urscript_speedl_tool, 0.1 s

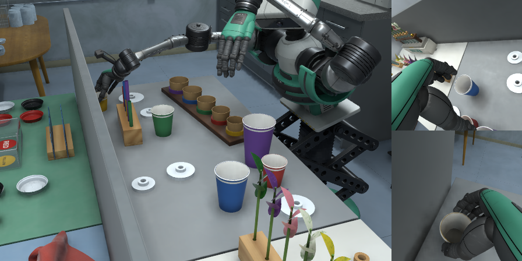R -370 654 1486, -47 87 -16, -32 0 95, 56, tips 15 11 125, 21 82 126, 4 81 125, -12 82 122, -28 85 109. L 89 383 1064, 0 100 -1, 44 1 90, 95, tips 15 9 124, 21 -102 125, 3 -101 125, -12 -103 122, -28 -101 104. Base. Camera 1495, 0 48 88, 100 0 0

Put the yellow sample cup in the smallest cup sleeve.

speedl(in_tool([0.000, 0.000, 0.000, 0.00, 0.00, 0.00]), a=5) # right
rq_move(111) # right
set_thumb([0.000, 0.000, 0.000]) # right
set_index([0.000, 0.000, 0.000]) # right
set_middle([0.000, 0.000, 0.000]) # right
set_ring([0.000, 0.000, 0.000]) # right
set_little([0.000, 0.000, 0.000]) # right
speedl(in_tool([0.000, 0.000, 0.000, 0.00, 0.00, 0.00]), a=5) # left
rq_move(2) # left
set_thumb([0.000, 0.000, 0.000]) # left
set_index([0.000, 0.000, 0.000]) # left
set_middle([0.000, 0.000, 0.000]) # left
set_ring([0.000, 0.000, 0.000]) # left
set_little([0.000, 0.000, 0.000]) # left
set_base([0.000, 0.000, 0.00])
